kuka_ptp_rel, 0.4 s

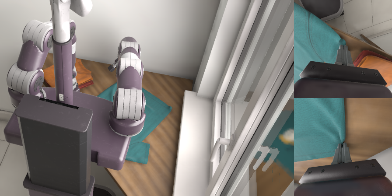R joints -13 90 7 38 0 44 38, 573 -72 15, 0 0 -100, 43 90 0, 3. L joints -11 41 64 74 -50 0 35, 345 135 15, 1 0 -100, 44 90 0, 1. Torso joints 761. Base. Camera -857 -313 1604, 65 5 -76, 21 -97 12

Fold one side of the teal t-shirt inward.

R: PTP_REL {A1 0.25, A2 -3.73, A3 1.79, A4 3.24, A5 -0.03, A6 -1.35, A7 -0.23}
R: GRIP(0.1)
L: PTP_REL {A1 -1.75, A2 -4.02, A3 -0.33, A4 4.27, A5 1.17, A6 0.04, A7 0.58}
L: GRIP(0.2)
